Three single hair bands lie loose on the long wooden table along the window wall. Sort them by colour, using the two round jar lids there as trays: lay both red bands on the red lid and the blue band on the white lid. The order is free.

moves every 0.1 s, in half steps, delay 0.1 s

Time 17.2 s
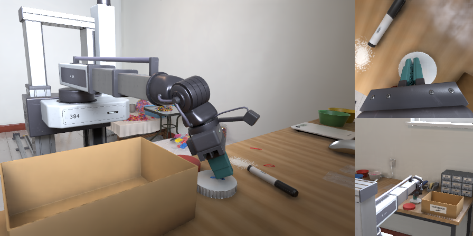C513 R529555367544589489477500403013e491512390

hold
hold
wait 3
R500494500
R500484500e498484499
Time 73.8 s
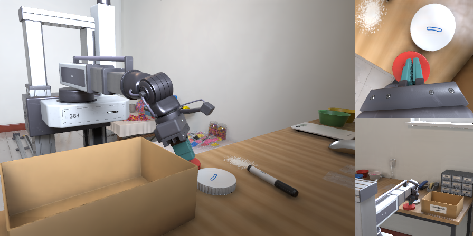C513 R509555386544590492482500402004e471511408

hold
hold
hold
hold
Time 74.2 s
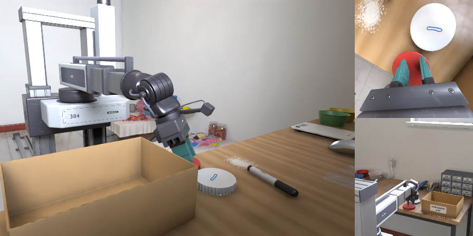C513 R509555386544590492482500402027e471512408

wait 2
R500496500
R500484500e501484498
R500468500e501468498
R500452500e498458499
R500440500e496452500
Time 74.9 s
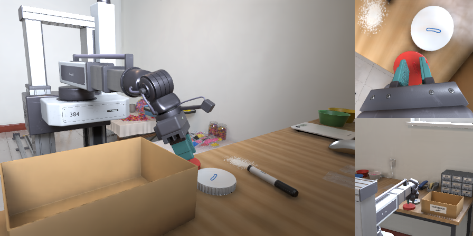C513 R509551386544590492482500402028e471506408

R500438500e495452502
R500440500e497452501
R500442500e500452500
R500444500e500452500
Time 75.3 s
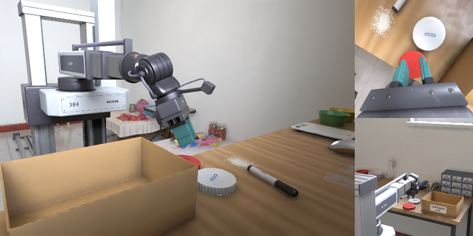C513 R509541386545589492482500402028e471496408

R500444500e501452498
R500452500e504452497
R500466500e505464498
hold
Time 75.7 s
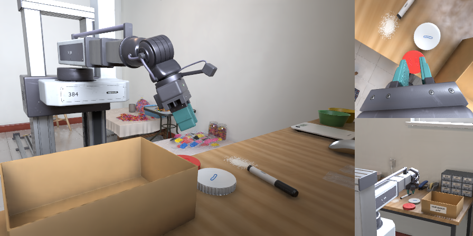C513 R509531386544589492482500402028e471487408

hold
hold
hold
hold
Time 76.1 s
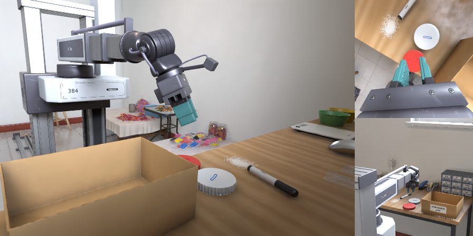C513 R509530386544590492482500402028e471487408

hold
hold
hold
hold
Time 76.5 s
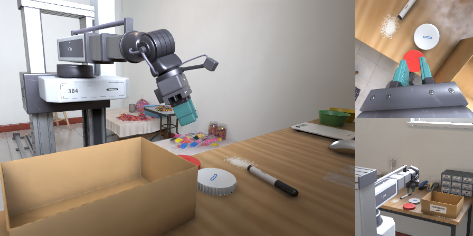C513 R509530386544590492482500402028e471487408

hold
hold
hold
hold
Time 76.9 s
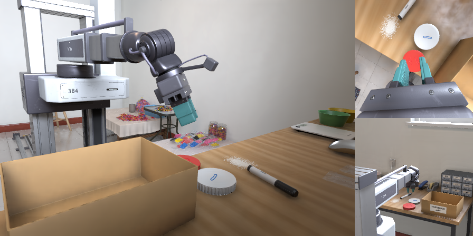C513 R509530386544590492482500402028e471487408

done
